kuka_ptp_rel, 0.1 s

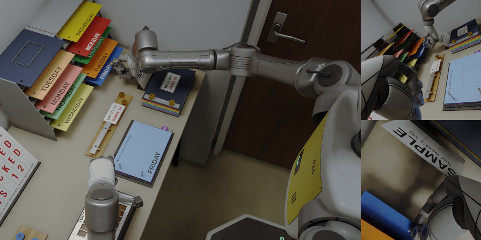R joints 41 40 -34 77 41 -70 -150, 818 -383 80, 91 0 -42, -42 0 -91, 0, tips 17 39 135, 18 62 135, 7 47 80, -11 43 71. L joints 82 62 -110 106 -12 -1 98, 618 89 161, 13 -23 -96, -49 83 -27, 0, tips 25 -67 94, 24 -59 109, 6 -43 69, -11 -41 63. Torso joints 776. Base. Camera 346 483 1128, 12 -56 -82, -95 -31 8

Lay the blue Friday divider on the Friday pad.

R: PTP_REL {A1 0.45, A2 -0.32, A3 -0.19, A4 -0.99, A5 0.09, A6 0.37, A7 -0.31}
